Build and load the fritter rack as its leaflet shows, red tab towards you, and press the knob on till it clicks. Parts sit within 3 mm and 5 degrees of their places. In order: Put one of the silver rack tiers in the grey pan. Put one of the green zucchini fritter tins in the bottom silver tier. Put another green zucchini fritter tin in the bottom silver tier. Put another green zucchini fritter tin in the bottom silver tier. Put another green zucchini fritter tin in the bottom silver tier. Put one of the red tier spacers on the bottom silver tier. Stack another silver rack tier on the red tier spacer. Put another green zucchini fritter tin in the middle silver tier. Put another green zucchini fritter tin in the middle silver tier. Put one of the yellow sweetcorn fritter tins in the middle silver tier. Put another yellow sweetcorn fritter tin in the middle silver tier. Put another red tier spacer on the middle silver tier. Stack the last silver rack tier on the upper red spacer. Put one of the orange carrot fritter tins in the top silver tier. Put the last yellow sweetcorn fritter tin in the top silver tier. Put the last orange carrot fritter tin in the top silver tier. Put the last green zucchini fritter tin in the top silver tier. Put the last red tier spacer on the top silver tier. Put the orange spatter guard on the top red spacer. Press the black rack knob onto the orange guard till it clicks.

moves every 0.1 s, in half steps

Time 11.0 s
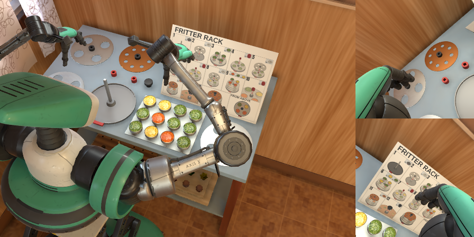C556 R499725447500600500544500590096t515488623i521606624m504606625r487607622l472604602e537710364 L405743485500600499455500411096t515512623i521394624m504394625r488393622l472396602e322737448

hold
Rm500498500
Ri498500500m500481499r500489501l500498501
Ri496500500m500456485r500458494l502476507
Ri495500500m502446462r502437467l506446496
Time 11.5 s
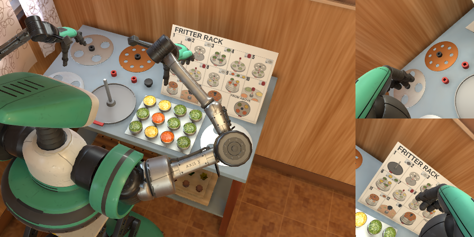C556 R499725447500600500544500590091t515488623i519605624m504582622r487588622l472596606e537710364 L405743485500600499455500410096t515512623i521394624m504394625r488393622l472396602e322737448

Rm502461457r503452448l507440467
Ri498500500m502484471l505464455
Rl501491467
Rm500499494l500501486
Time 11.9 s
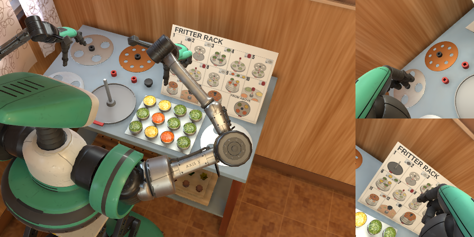C556 R499725447500600500544500590071t515488623i515605624m506543579r490540571l479538566e537710364 L405743485500600500455500410096t515512623i521394624m504394625r488393622l472396602e322737448

Rm500500495r500500498l500501496
Rr500500496l500501497 Lm500502500
Li498500500m500519499r500511501l500502501
Li496500500m500544485r500542494l502524507
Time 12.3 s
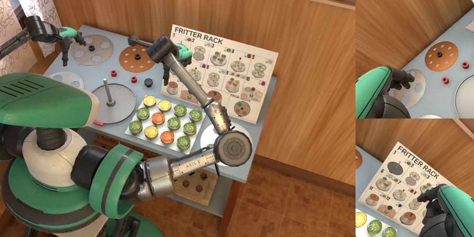C556 R499725447500600500544500590072t515488623i515606624m506543574r490540567l478539560e537710364 L405743485500600499455500410096t515512623i521394624m504400625r488396622l472396603e322737448

Li495500500m501554462r502563467l506554496
Lm502539457r503549448l507560468
Li498500500m502516471l504536455
Lm501503489l501509466
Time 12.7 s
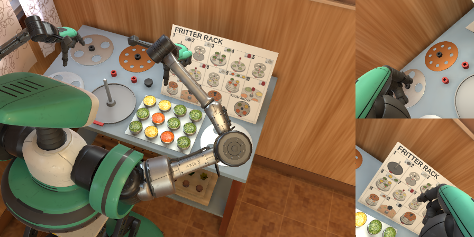C556 R499725447500600500544500590072t515488623i515606624m506543574r490540567l478539560e537710364 L405743485500600500455500410071t515512623i516396624m506456581r490461574l479462576e322737448

Lm500501494l500499485
Lm500500495r500499495l501500495
Ll501500497 B495499500
B482496500
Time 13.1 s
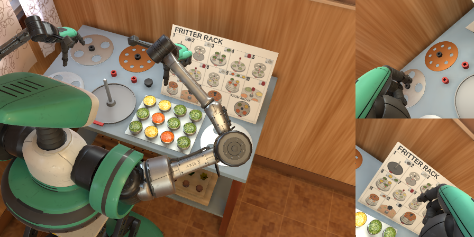C556 R499725447500600499544500590072t515488623i515606624m506543574r490540567l478539560e537710363 L405743485500600499455499410072t515512623i515394624m506456574r490460567l479462560e321737448

B469493500
B464492500
B470493500
R500500500 L500500500 B484496500
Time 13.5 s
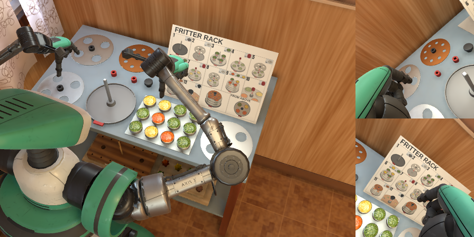C556 R495724432501600500544499590072t515488623i515606624m506543574r490540567l478539560e534710351 L402742470500600500455500411072t515512623i515394624m506456574r490460566l479461559e318736435

hold
hold
hold
hold
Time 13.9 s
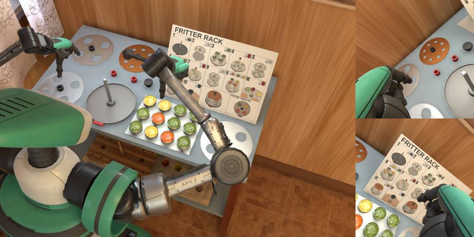C556 R496726434500600499544501590072t515488623i515606624m506543574r490540567l478539560e534710350 L402744473500600499455499410072t515512623i515394624m506456574r490460566l479461559e318737434

hold
hold
hold
hold
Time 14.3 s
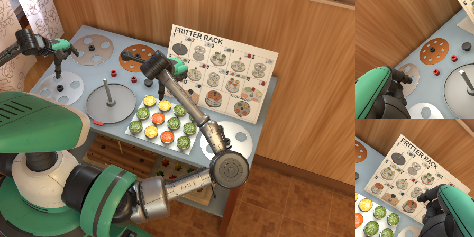C556 R496725432500600500544500590072t515488623i515606624m506543574r490540567l478539560e534710349 L402743471500600500455500410072t515512623i515394624m506456574r490460566l479461559e318737434

hold
hold
R498496496t500505501i500495501 L494514526495508493500t500495501i500505501
R500496500t500511502i500490502 L492532560490516487500t500489502i500511502
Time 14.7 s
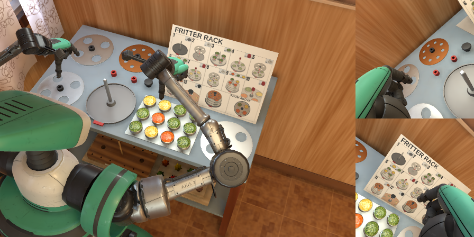C556 R496725432500600500544500590069t515489623i515604624m506543574r490540567l478539560e534710350 L402744473501600498454499411069t515511623i515396624m506456574r490460566l479461559e318737433

Rt500512501i500488501 L488546586486524483500t500488501i500512501
Rt500512500i500487500 L489550595484526479500t500488500i500513500
Rt500510500i500489500 L489554598485526477500t500490500i500511500
Rt500511500i500488500 L491556596485526477500t500489500i500512500
